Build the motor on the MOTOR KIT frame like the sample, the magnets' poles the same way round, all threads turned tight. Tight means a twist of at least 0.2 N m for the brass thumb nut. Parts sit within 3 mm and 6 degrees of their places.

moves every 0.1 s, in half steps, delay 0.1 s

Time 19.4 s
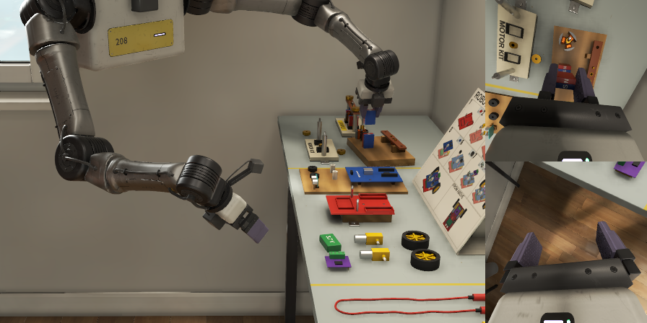C521 R501666597550574545562505422094e412639624 L589654766494589546599500514030e546581804

L485492505500464500500
L490496502500478500500
L496500501500492500500
hold
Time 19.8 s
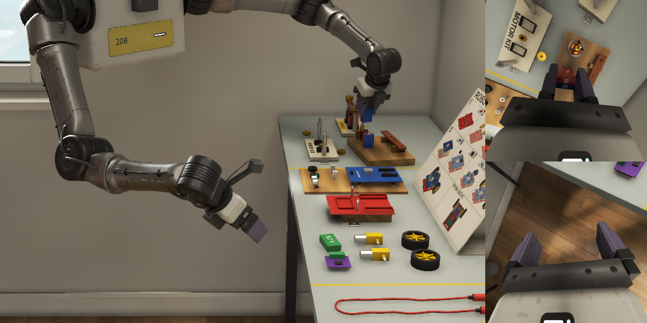C521 R501666597550574545562505422094e412639624 L586652767483589543593500537030e546581805

hold
L492498502500484500500
L484498503500468500500
L481498506500462500500e499490506
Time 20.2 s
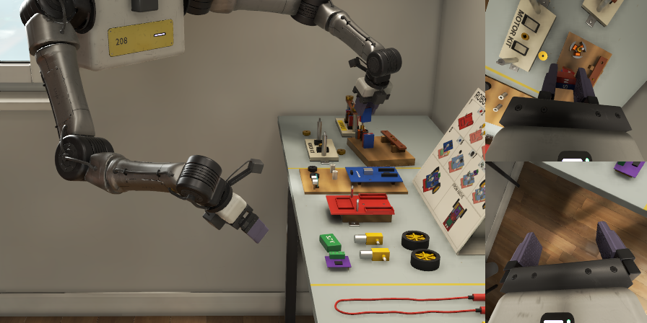C521 R501666597550574544562505422094e412639624 L585652767481589542591500541030e546581806

L481498506500462500500
L481498506500462500500
R500500500 L478500505500462502500
L480500504500462500500
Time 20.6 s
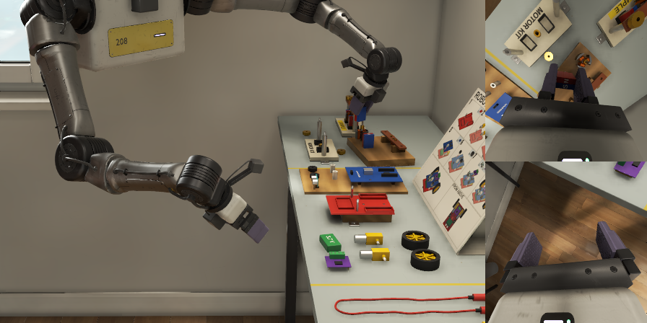C521 R501666597550574545562505422094e412639624 L581652768468588534574500568030e545579808

L480500504500462500500
L481500506500460500500
L480498504500460500500
L482498504500462500500
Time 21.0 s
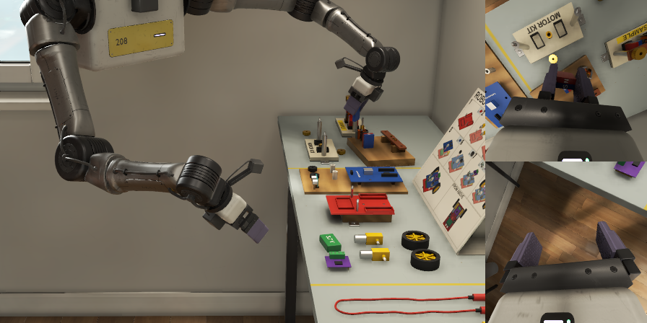C521 R501666597550574545562505422094e412639624 L577652769461588526554500584030e543578811

L482500504500462500500
L482500504500462500500
L480500504500462500500
L483498506498462500500
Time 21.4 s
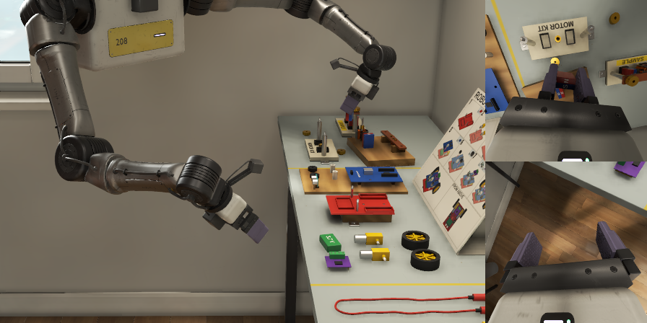C521 R501666597550574545562505422094e412639624 L573652770455588512525500597030e541577815

L482498504498462500500
L482500504500462500500
L482502504500462500500
L484502503500462500500
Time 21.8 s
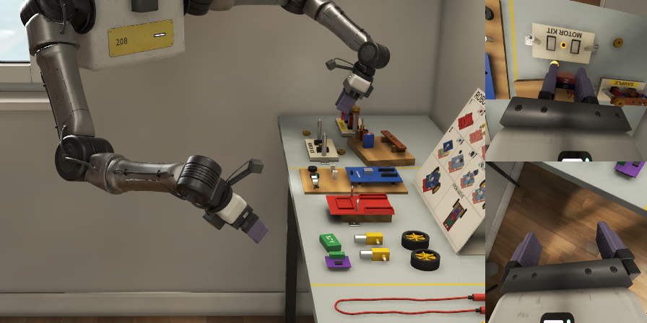C521 R501666597550574545562505422094e412639624 L569652771453588499497500600030e537574820

L486502503500462500500
L486506503500462500500
L486508503500460500500
L486510503500462500500
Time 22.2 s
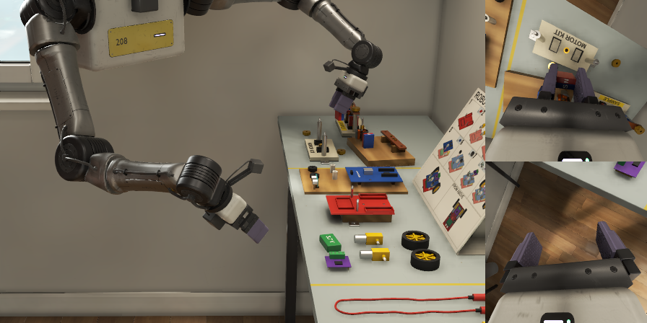C521 R501666597550574545562505422094e412639624 L566653771456588486469500595030e534571824

L489510504500462500500
L490510502500462500500
L491510504500462500500
L488510502498462500500
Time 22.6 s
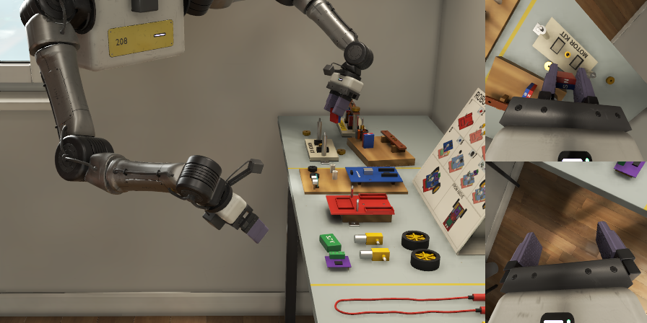C521 R501666597550574545562505422094e412639624 L563655772460588475447500585030e531569828

L488510502500460500500
L489512504500462500500
L489510504500462500500
L489510504500462500500
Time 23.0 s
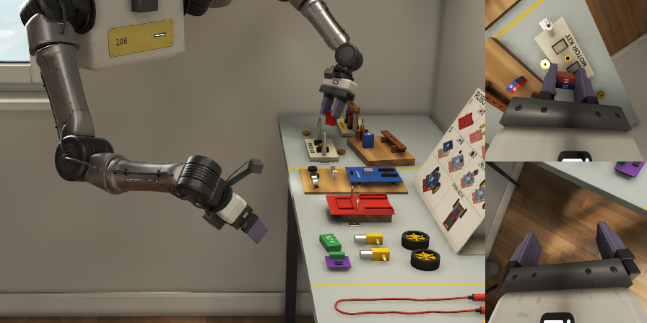C521 R501666597550574545562505422094e412639624 L561658772470588464423500564030e528566831

L491510504500462500500
L491510504500462500500
L491512504500462500500
L489512504500462500500e488494511
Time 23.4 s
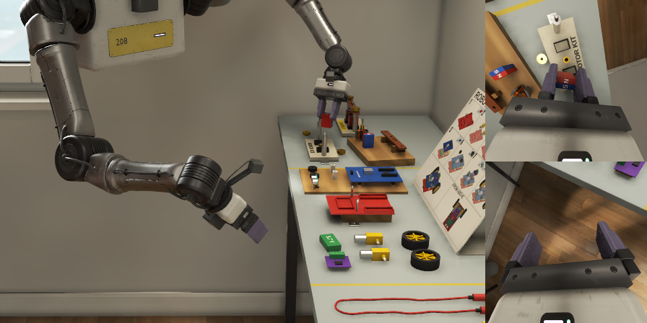C521 R501666597550574545562505422094e412639624 L558660773481588457408500539030e525563833

L491510506500462500500e484494514
L491510504500462500500e490494508
L491512504500462500500
L491516504500468500500
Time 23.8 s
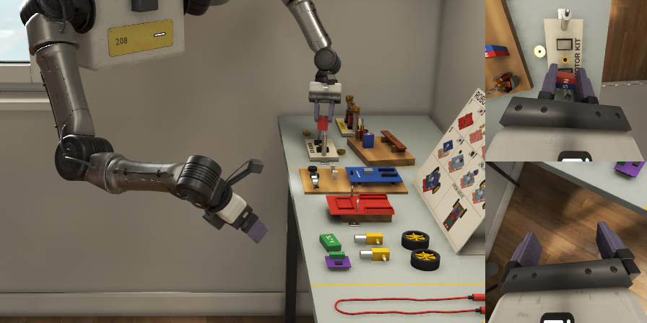C521 R501666597550574545562505422094e412639624 L557663774492588454401500516030e522561835

L493518506500476500500
L497518503500486500500
L500516500
L500510500
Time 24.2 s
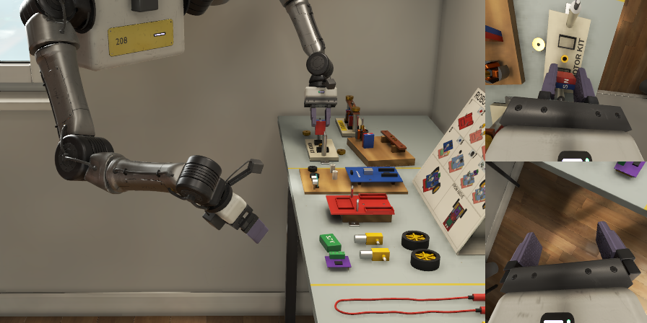C521 R501666597550574545562505422094e412639624 L555667775501588453400500497030e523561835

hold
hold
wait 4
L502508500
L504518501500500498500
